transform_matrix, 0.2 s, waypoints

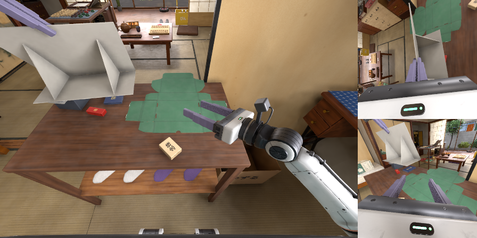R 486 -58 928, 67 70 -23, 67 -71 -23, 80. L 644 403 1116, 50 -36 -79, -86 -12 -50, 3. Base. Head 0 50. Camera 147 0 1276, 64 0 -77, 0 -100 0
right matrix: 0.327 0.665 0.671 0.486 -0.001 -0.710 0.704 -0.058 0.945 -0.230 -0.232 0.928; gripper: 0.080
left matrix: -0.083 -0.860 0.504 0.644 -0.925 -0.122 -0.360 0.403 0.371 -0.496 -0.785 1.116; gripper: 0.003
base: 0.000 0.000 0.000
head: 0.000 0.872

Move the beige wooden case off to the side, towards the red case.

right matrix: 0.341 0.673 0.657 0.478 0.197 -0.734 0.650 -0.075 0.919 -0.092 -0.382 0.894
left matrix: -0.085 -0.857 0.508 0.644 -0.925 -0.122 -0.360 0.403 0.371 -0.500 -0.782 1.117; gripper: 0.000
head: -0.003 0.872
